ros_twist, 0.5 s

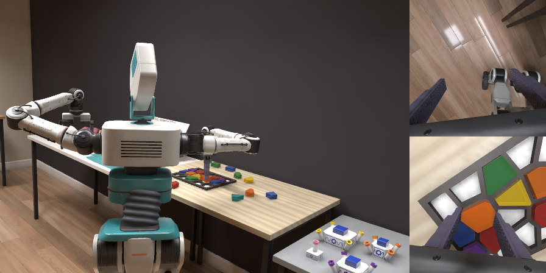R 394 -367 47, 0 0 -100, 100 -10 0, 62. L 320 320 227, 0 0 -100, 24 -97 0, 128. Base. Camera -1549 9 656, 97 -18 -19, -17 -98 5

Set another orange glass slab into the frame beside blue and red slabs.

right_twist: {linear: {x: 0.001, y: 0.000, z: -0.021}, angular: {x: 0.00, y: 0.00, z: 0.00}}
right_gripper: {position: 0.054}
left_twist: {linear: {x: 0.000, y: 0.000, z: 0.000}, angular: {x: 0.00, y: 0.00, z: 0.00}}
left_gripper: {position: 0.128}
cmd_vel: {linear: {x: 0.000, y: 0.000}, angular: {z: 0.000}}
